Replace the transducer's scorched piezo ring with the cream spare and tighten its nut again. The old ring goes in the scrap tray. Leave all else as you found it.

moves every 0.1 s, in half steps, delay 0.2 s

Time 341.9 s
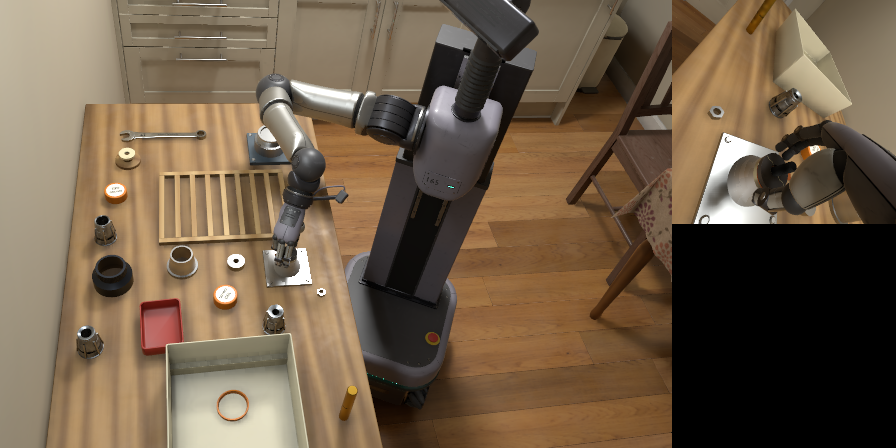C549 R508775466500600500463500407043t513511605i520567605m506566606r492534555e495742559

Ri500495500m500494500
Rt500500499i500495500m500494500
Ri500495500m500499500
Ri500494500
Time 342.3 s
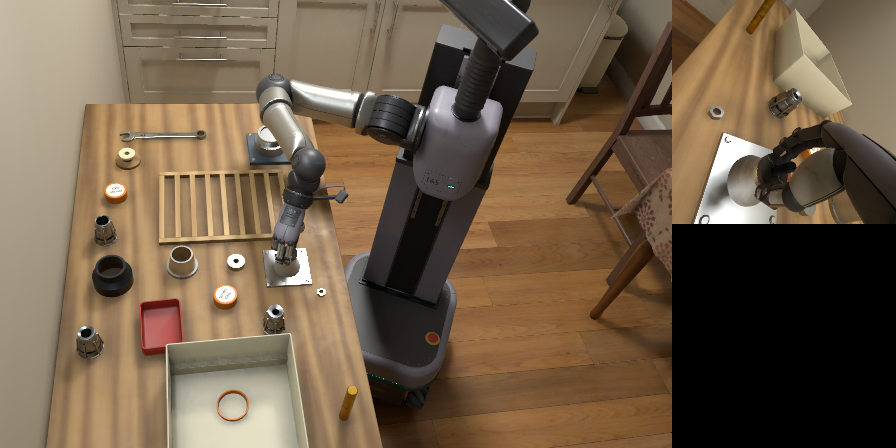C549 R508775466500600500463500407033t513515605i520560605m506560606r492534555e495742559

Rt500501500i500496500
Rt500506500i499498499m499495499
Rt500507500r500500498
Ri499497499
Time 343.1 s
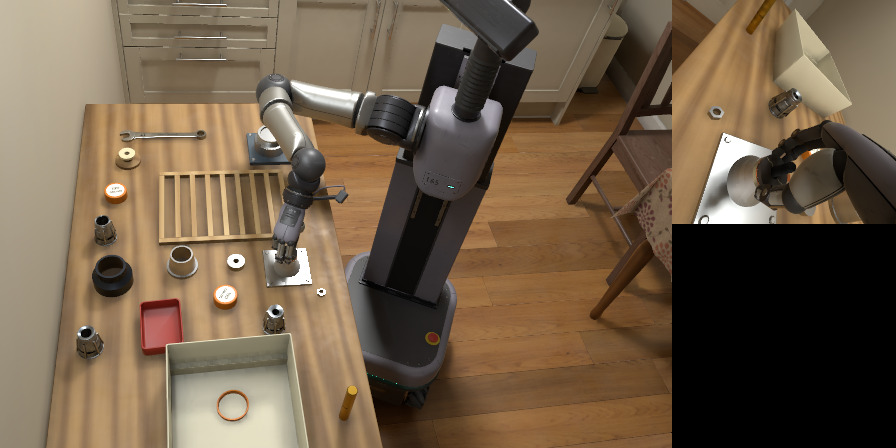C549 R508774465500600500463500407031t513514605i520557605m505558606r492534552e495742559

R497446496
R489440492
R468444476500502500500
R439454453500504500500
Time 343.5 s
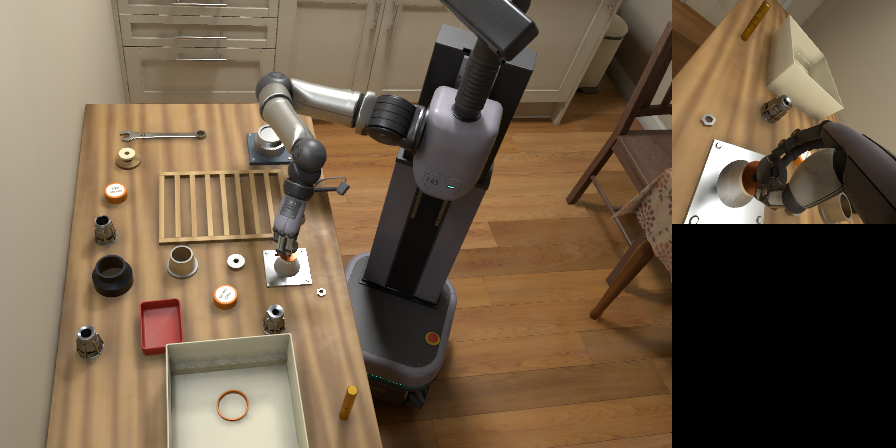C549 R508767465500600500463500407031t513514605i520557605m505557606r492535551e495740558

R414468435500506500500
R400482425500508500500
R392492421499508502500
R391498420495508504500t499507499
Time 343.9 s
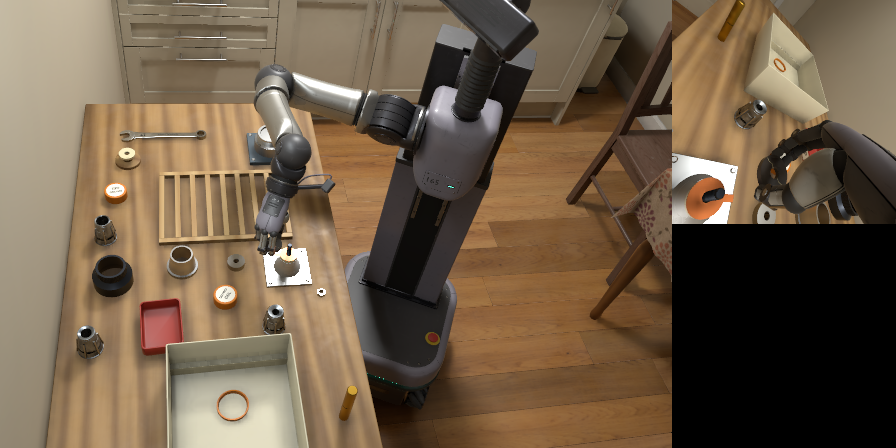C549 R499760459500600500461500408031t513514605i520557605m505557606r492535551e494732553

R391500420490508510500r500500499
R391500420482510516500
R392498423478510520500m501496498
R392500423477508522500
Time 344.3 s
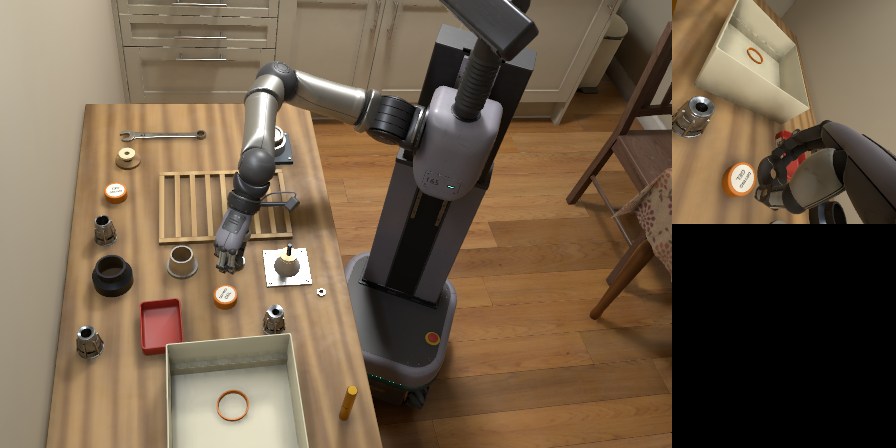C549 R478759444498600497457497410030t512514605i520557605m505557606r492535551e495721542

R393508424477508522500
R397524426481508519500
R410546435485508515500
R433566452
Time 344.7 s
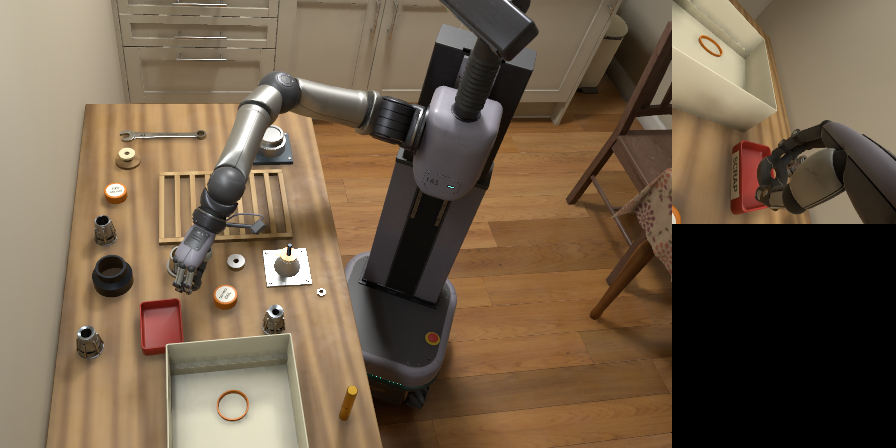C549 R459760430486598485453480414031t512514605i520557605m506557605r492535550e497719530

R457570470
R478560486496502503500
R491538495t501506499m499497499
R500518500i500498499
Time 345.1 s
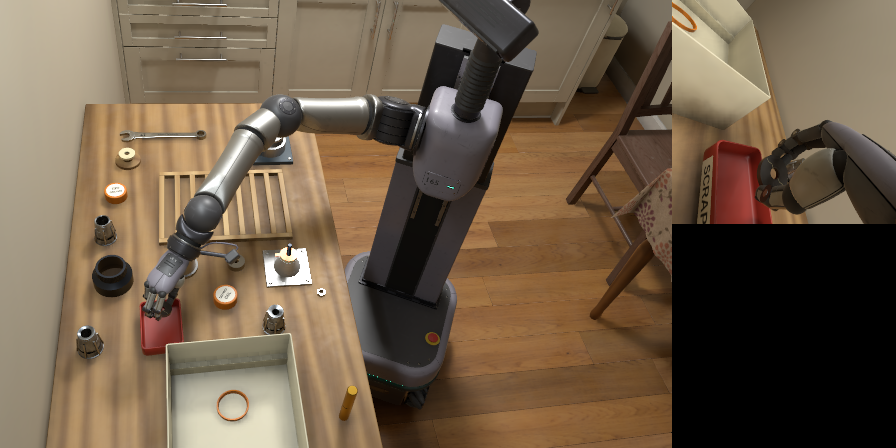C549 R447770422481596481452474416031t512514605i520557605m506557605r492535550e499724518

hold
R504500502i500498500
hold
hold
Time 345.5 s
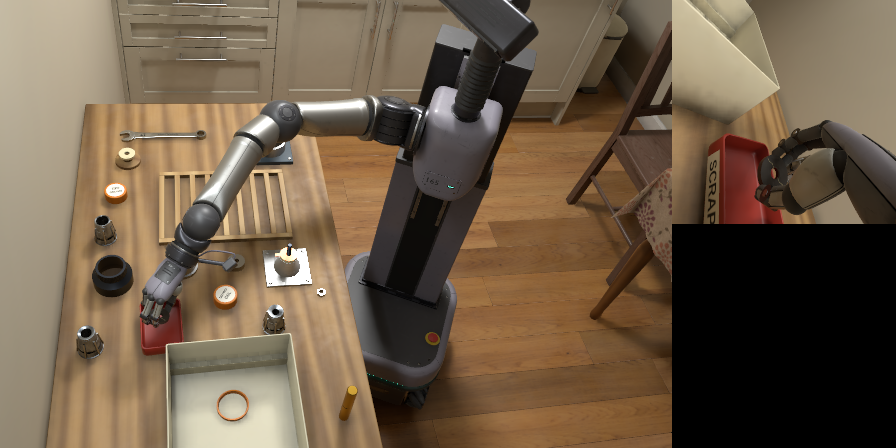C549 R447774421481596480452473417031t513514604i520557605m505557605r492535550e499726516

hold
hold
hold
R504496502
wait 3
R497506501
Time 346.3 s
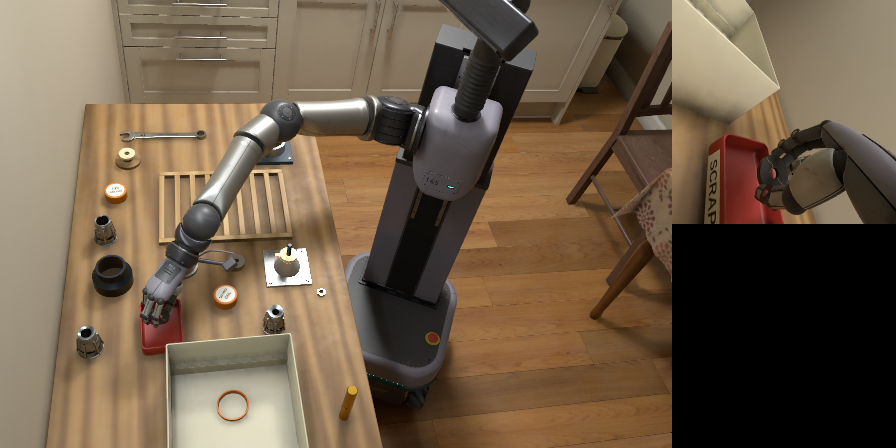C549 R447774422481596480452473417031t513514604i520557606m505557605r492535550e499726516

R496518500
R496536500
R500548500
R502544501
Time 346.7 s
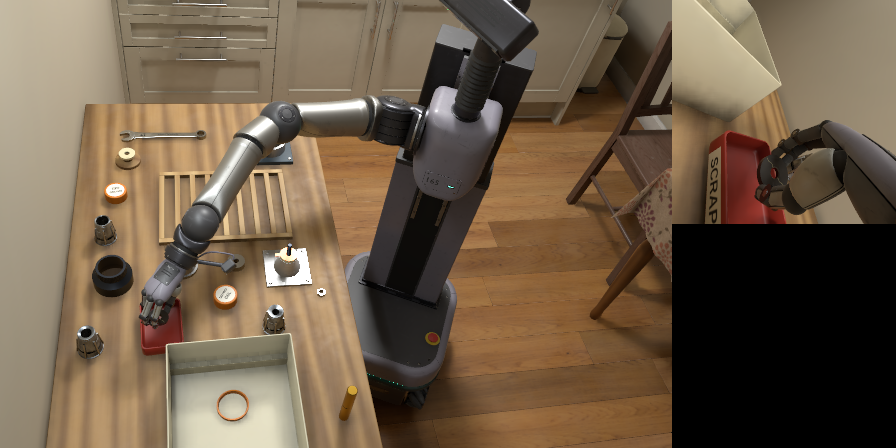C549 R446776421481596480452473417031t513514604i520557606m505557605r492535550e499727516

R502532501
R502516501
hold
hold
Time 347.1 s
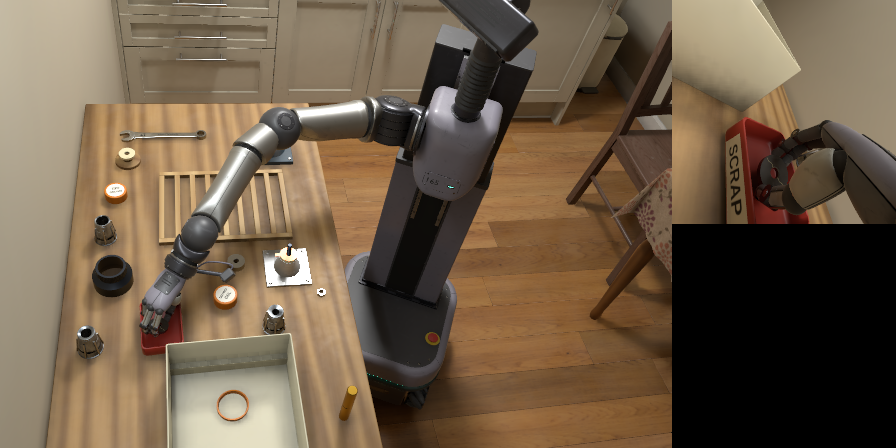C549 R446783421481596480452473417031t513514604i520557606m505557605r492535550e499730514

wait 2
R502498501500498500500t500504500m500497500
R502494501t500501500i500499500m500499500
R502486501t500499500i500501500m500501500
R504476502t500498500i500502500m500502500
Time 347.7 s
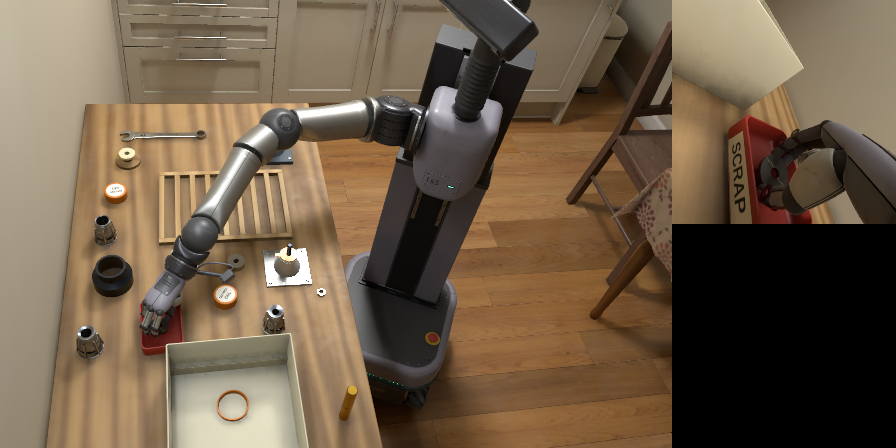C549 R446784421481596480452473416031t512514604i520557606m505558606r492535550e499730514

R504458502t500497500i500504500m500504500
R503442504t500496500i500506500m500505500
R498426517500504500500t500498500i500508500m500507500r500499503
R490416535499508497500t500501500m500505499r500499504
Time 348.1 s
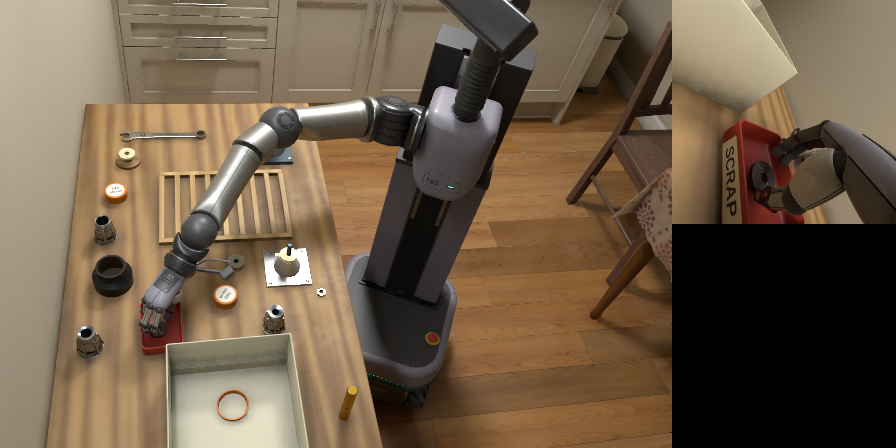C549 R446781421481596480453473416035t512512605i520559606m505560606r492535550e499729515

R480424566502518492500
R471442596506526485500r500500502
R464466612510532481500r500500502
R461484622515534476500
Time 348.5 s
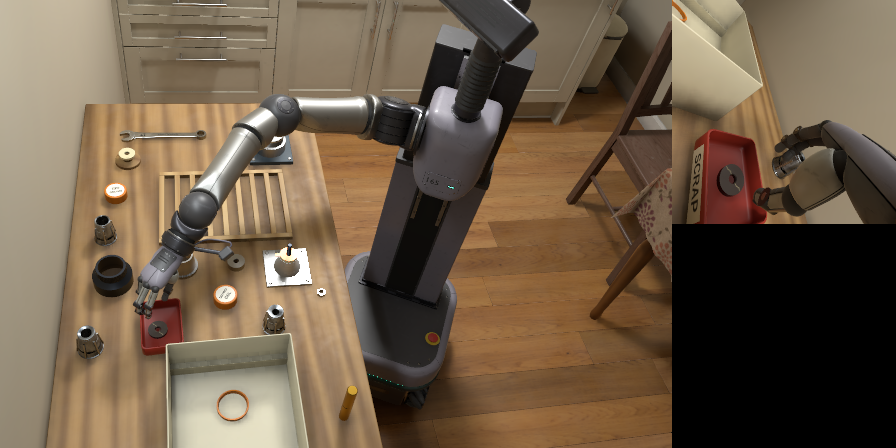C549 R444768427482596481448474418043t512511605i520567606m505566605r492534554e498724521

R460494624518536476500
R459498626520536476500
R459498626517536482500
R459498626512536486500
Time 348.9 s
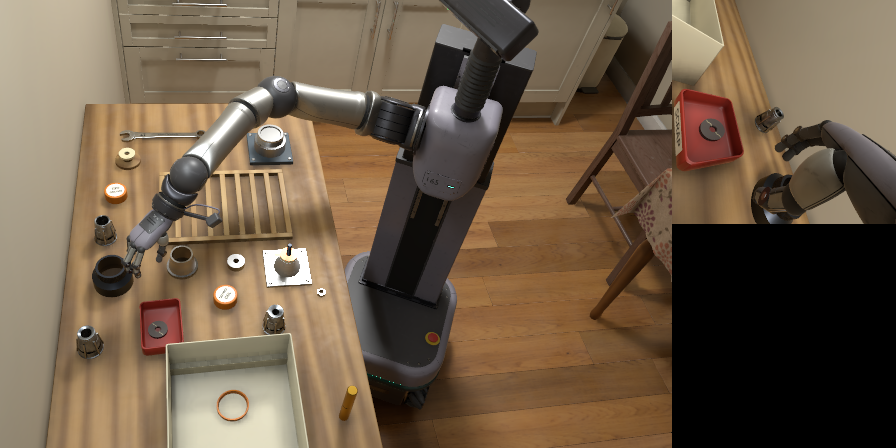C549 R437764447491599491431487429043t512511605i520567606m505567605r492534555e495723532

R461498627508538493500
R461498627504538497500
R461498627503536499500
R461498627500536500500
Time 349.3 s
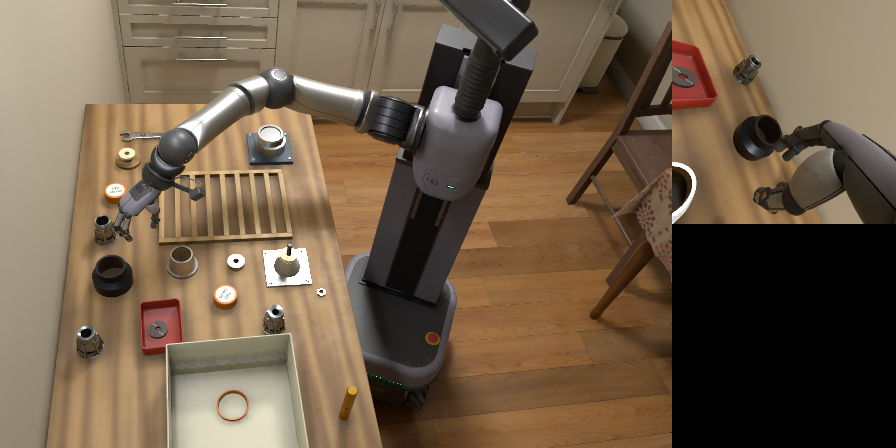C549 R430764469500600499416499445043t512511605i520567606m505567605r492534556e494725543

R461500627500536500500
R463500628500536500500
R463500628502536501500
R460498628502538501500e506544531
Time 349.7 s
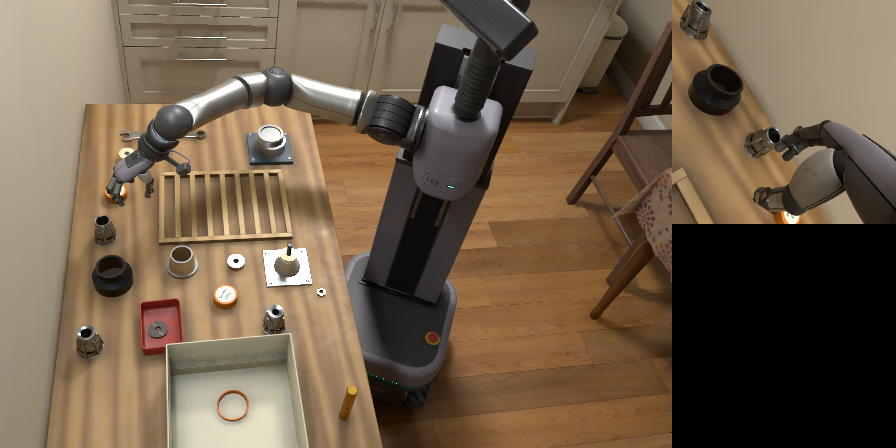C549 R423764491500600499407500464043t512511605i520567606m505567605r492534556e494735555

R460498628503538499500e509530525
R460500628503538499500e508518523
R461504627502536501500
R463514623502534501500
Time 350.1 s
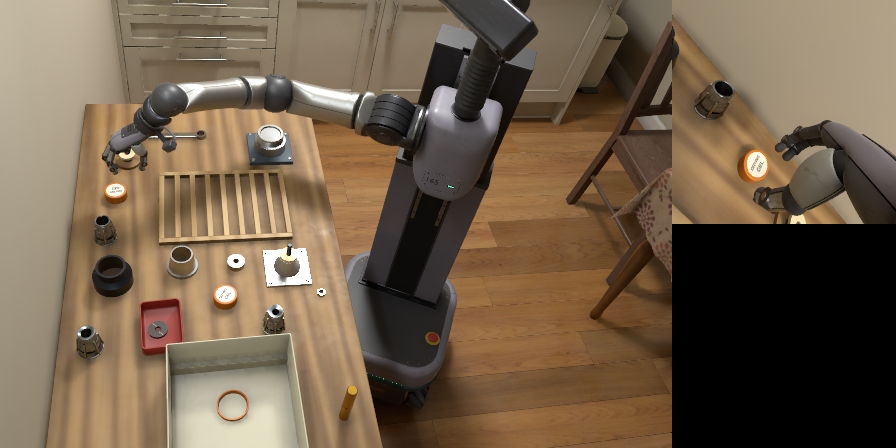C549 R416764512500600499401500486043t512511605i520567606m505567605r492534556e496743561

R468532605502530501500
R476546582502524501500
R487546550502516501500
R494538524
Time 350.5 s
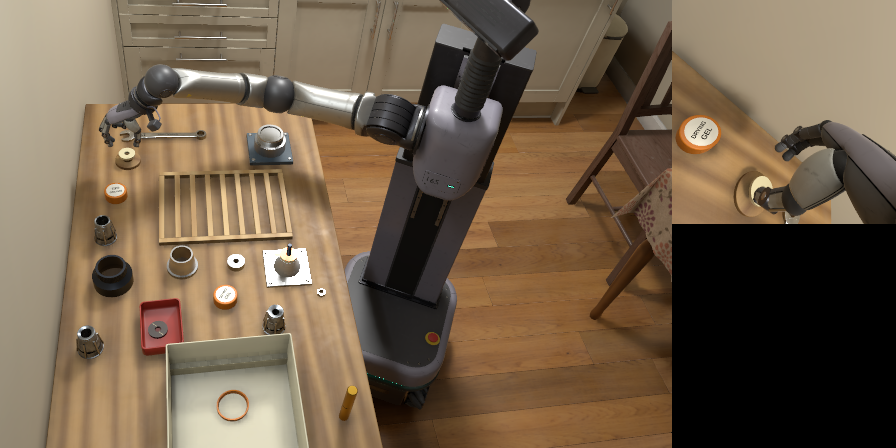C549 R409766533500600500400500506043t512511605i520567606m505567605r492534556e497747564

R500522509
R502510501
hold
hold
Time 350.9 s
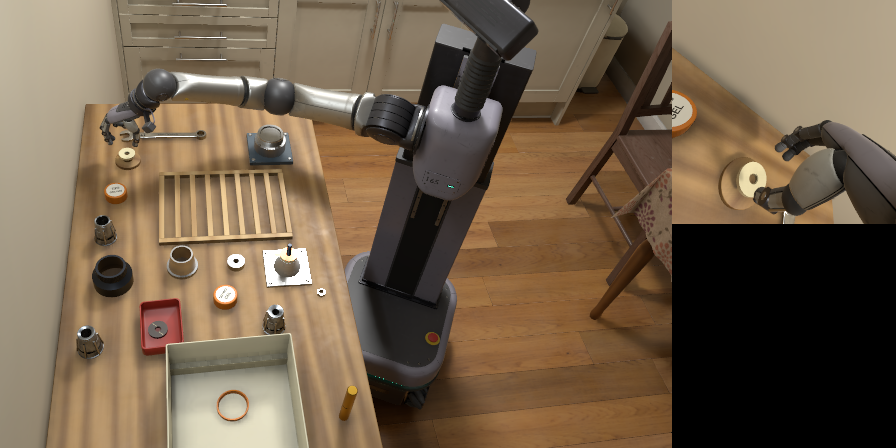C549 R407773540500600500401500513043t512511605i520567606m505567605r492534556e498750565

hold
hold
hold
R501498498
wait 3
R505506496t500498500i500502499m500502500
R507514495
R510528494
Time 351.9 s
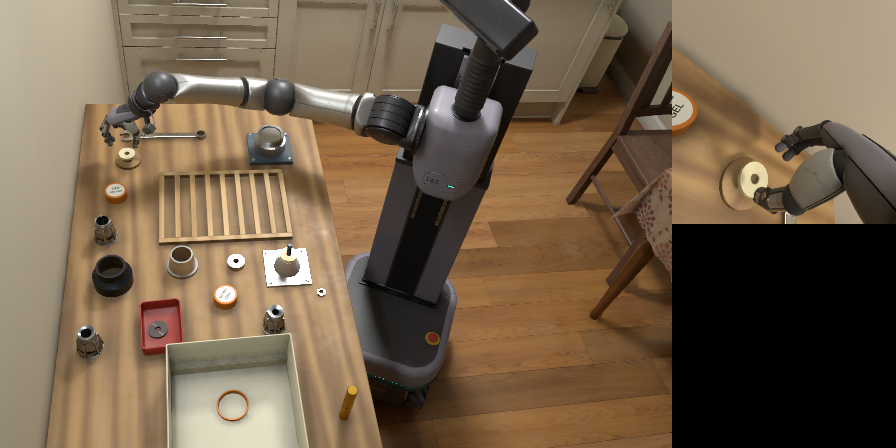C549 R407774540500600500401500513043t512511605i520567606m505567605r492534556e498750565

R509536496
R506534497
R504526497
R503514499
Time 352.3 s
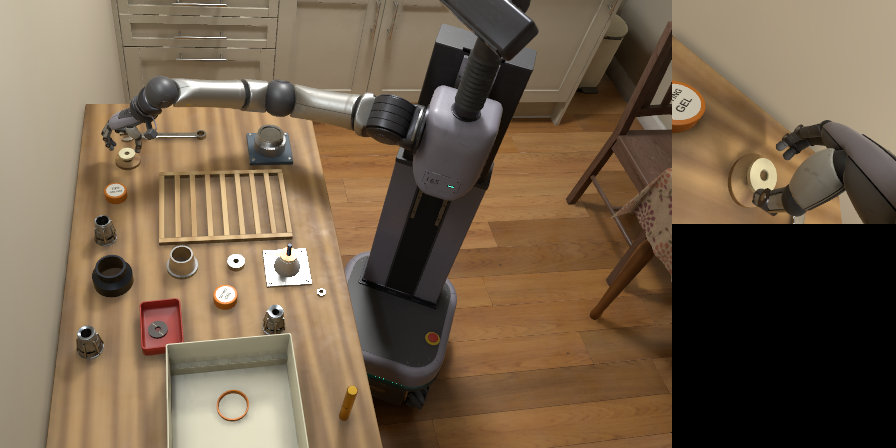C549 R408778539500600500401500513046t512510604i520569605m505569605r492534556e499752567

hold
hold
hold
Rt500505500i499495500m500496500
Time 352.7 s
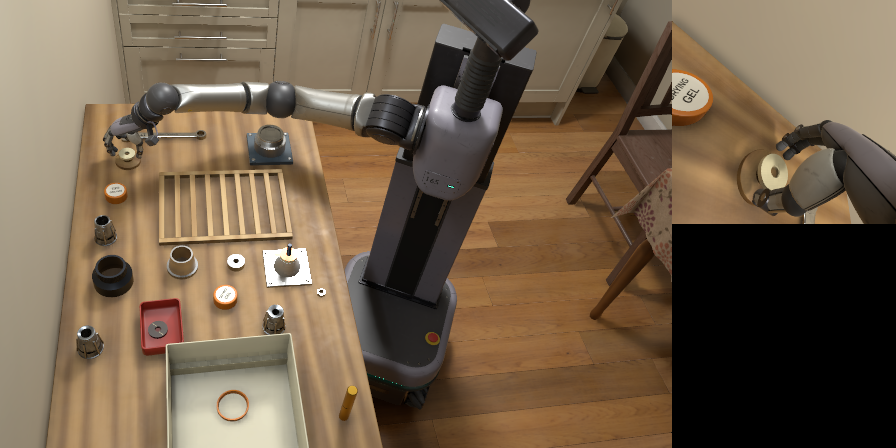C549 R408782539500600500401500513047t512510604i520569605m505569605r492534556e499753567

Rm500495500
Rt500505500i500495500m500495500
Rt500504500i500496500m500495500
Rt500504500i500496500m500495500
Rt500504500i500496500m500495500
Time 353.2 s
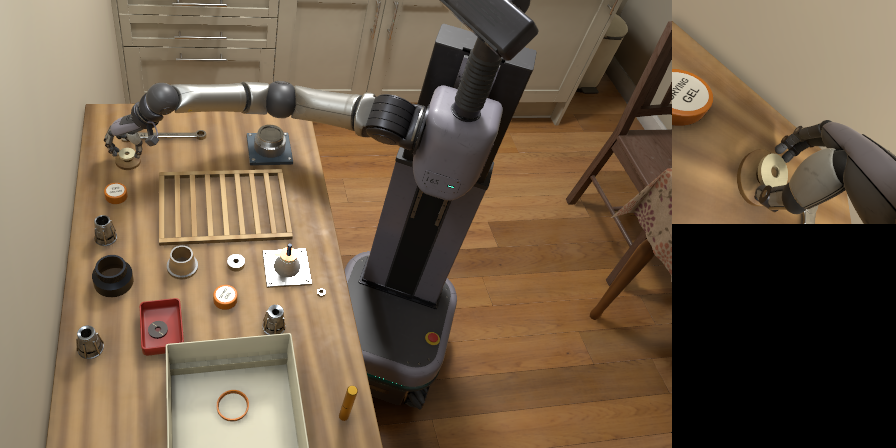C549 R408782539500600500401500513038t512514605i520564605m505564605r492534556e499753567

Rt500499500i500496501m500501500
Rm500501500
Rt500505499i500501500m500498499
Rt501507499i500501499m500497499r500500498
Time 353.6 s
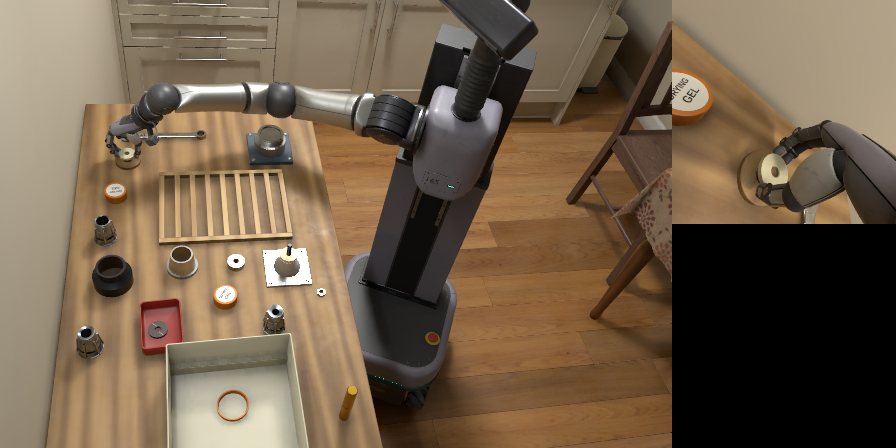C549 R408782539500600500401500513032t512515605i520560605m505561605r492534556e499753567

R501496498i500500499m500497499
R501486498i500498500r500500497
R503472499m500496500
R505444498t499504500r500500498
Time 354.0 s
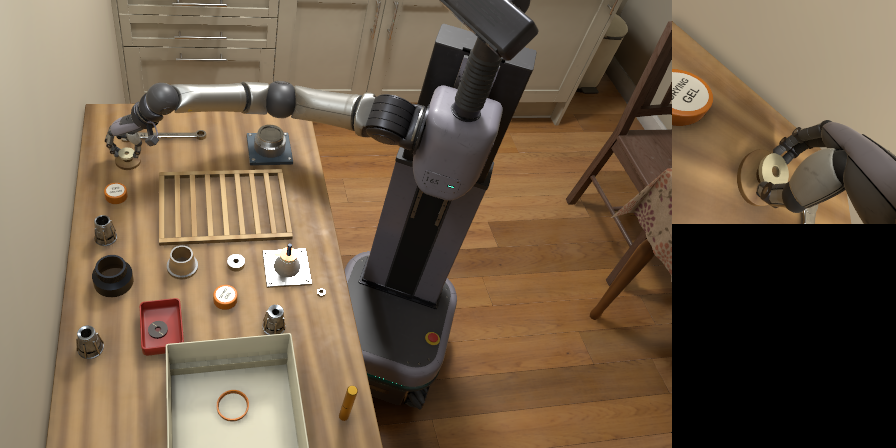C549 R408782539500600500401500513031t513517604i520561605m505561605r492534555e499753567

R510420494500498500500r500501498
R527400480500490500500
R549396465500482500500
R575418445500472500500
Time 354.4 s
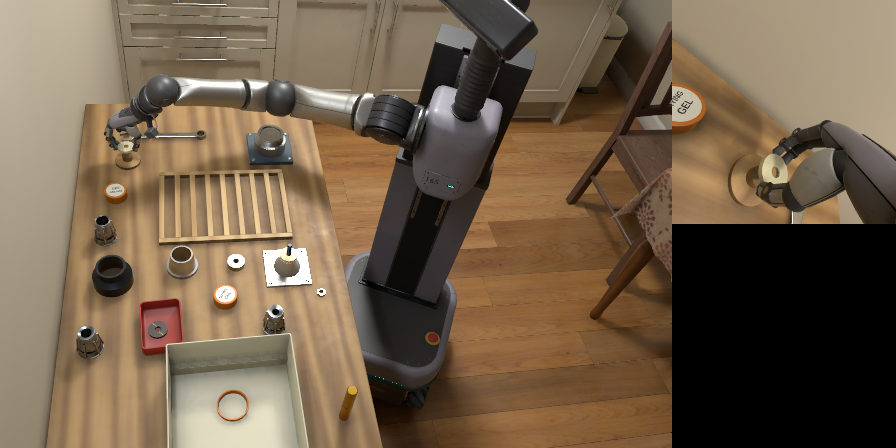C549 R409774539500600500401500513031t513517605i520560605m505560606r492534551e498751566

R593446432500466500500
R605472423500460500500
R613488418500458500500e518530526
R615496417500456500500
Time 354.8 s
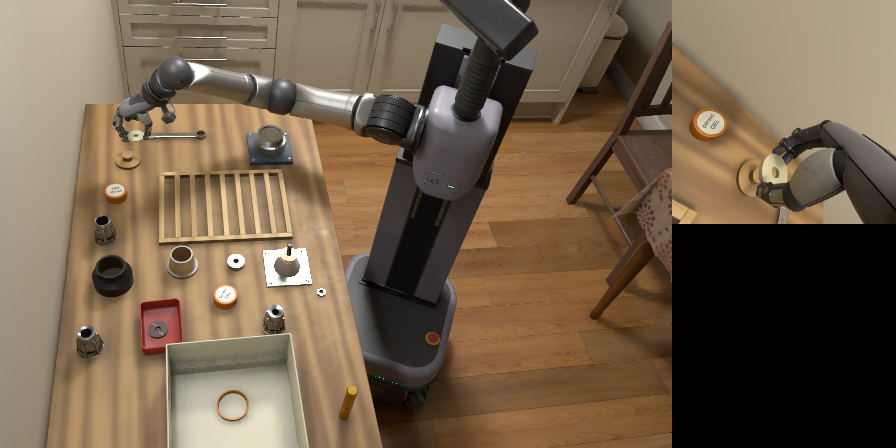C549 R419760531500600500400500499031t512517605i520560605m505560606r492535551e499751567

R616500415501456498500
R616500415499456497500
R616502415499456497500
R616502415499456497500
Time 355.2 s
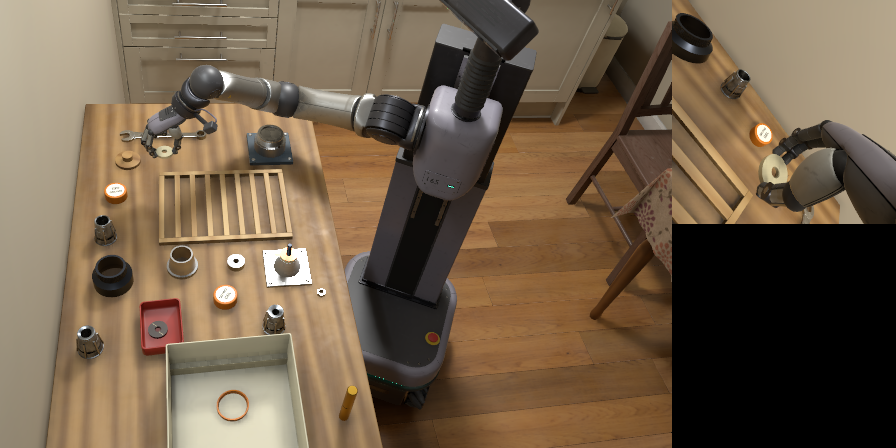C549 R438758517499600500403499474031t512517605i520560605m505560606r492535551e502756571

R616502415501456498500
R616500415501456498500
R615500414501456498500
R615500414499456497500
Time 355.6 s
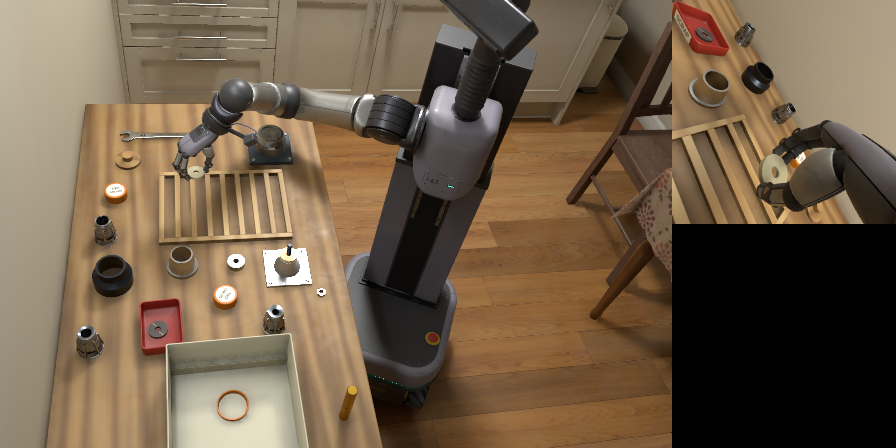C549 R457758503499600500413499450031t512517605i520560605m505560606r492535551e502757572

R615500414498456499500
R616500415498456499500
R616500415498456499500
R616502415499456497500t501505499
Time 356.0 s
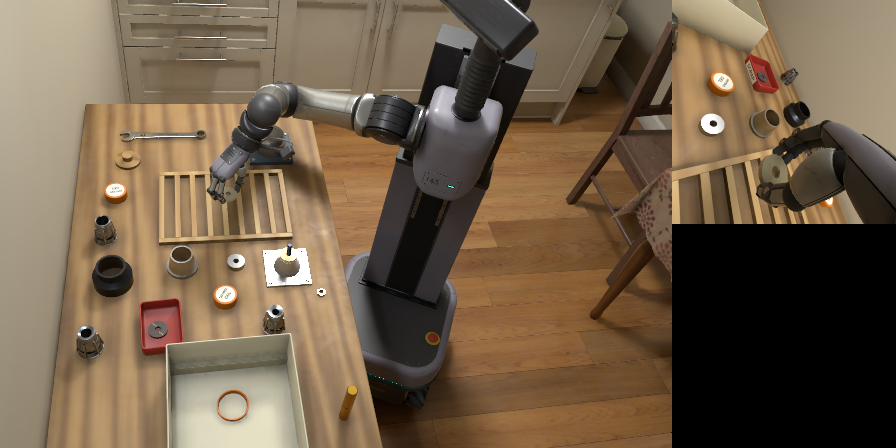C549 R476758489499600500429500430031t512517605i520560605m505560606r492535551e500754569

R613506418501458498500
R604514425501462498500
R589524437499466497500
R562530456499476497500
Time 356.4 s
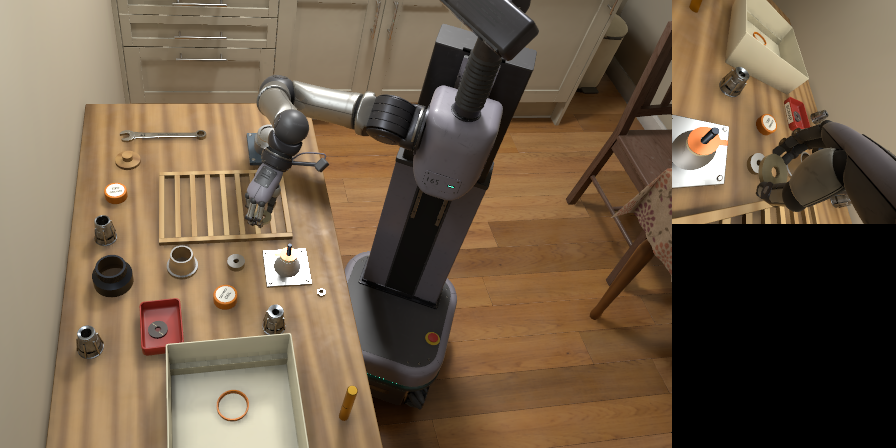C549 R495759475499600500449500414031t513517605i520560606m505560606r492535551e497745563

R537530474
R517520489
R507510495500498500500
hold
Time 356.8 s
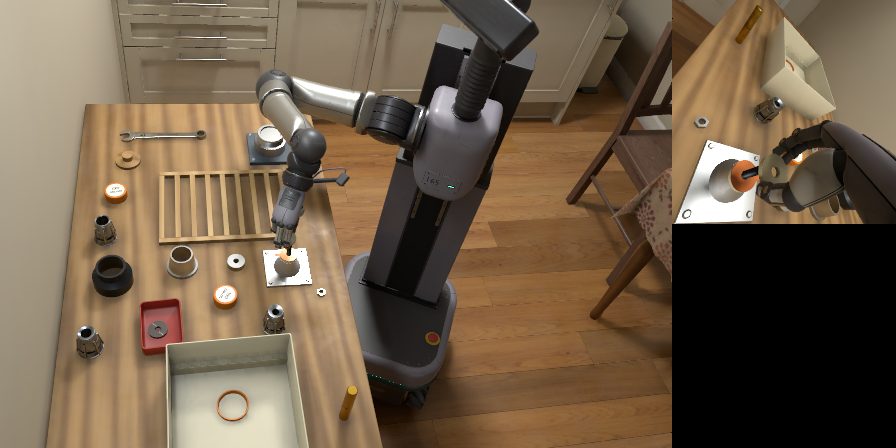C549 R507763466500600500463500407031t513517605i520560606m505560606r492535551e495738558

hold
hold
R504504502
R504508500t499504499m500496498
R504512500
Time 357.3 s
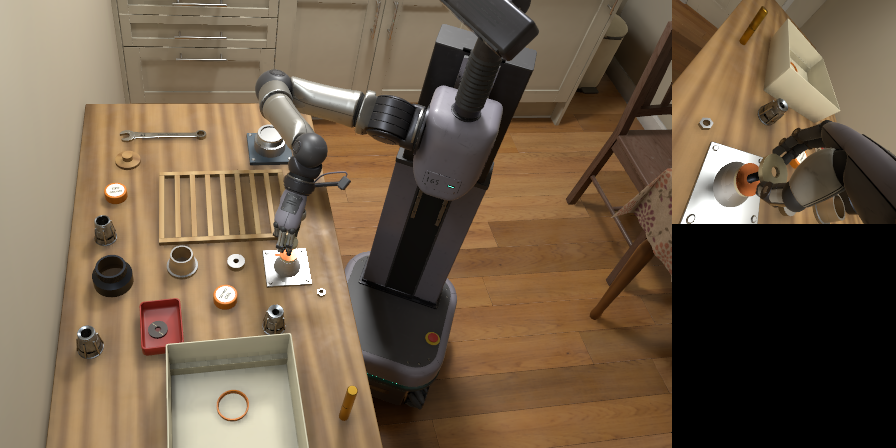C549 R508765465500600500464500407031t513517605i520560606m505560606r492535551e495738557

R503514499
R502516501
R502518501
R503528499
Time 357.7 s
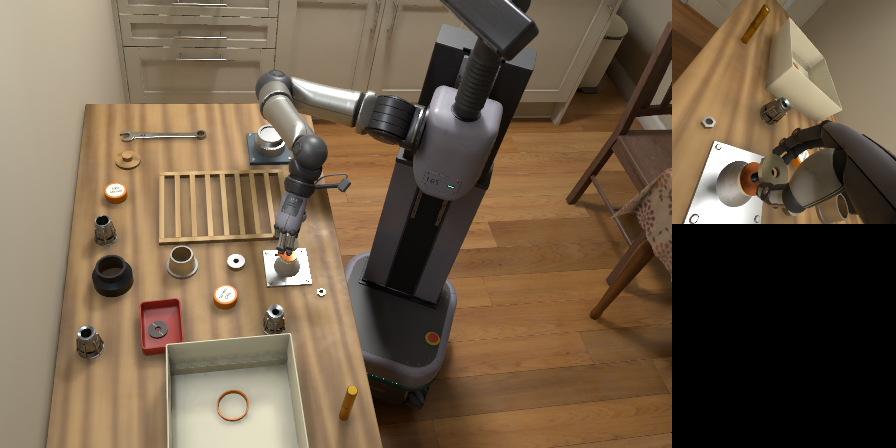C549 R508766466500600500464500407031t513516604i520560606m505560605r492535551e495739558

R503534499
R503534499
R502526501
R502516501
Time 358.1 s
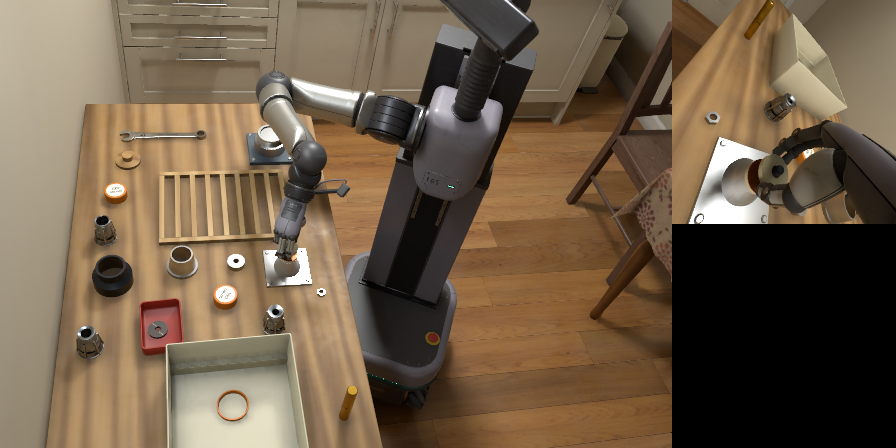C549 R509771466500600500464500407031t513516604i520560605m505560605r492535551e495740559

hold
hold
hold
hold
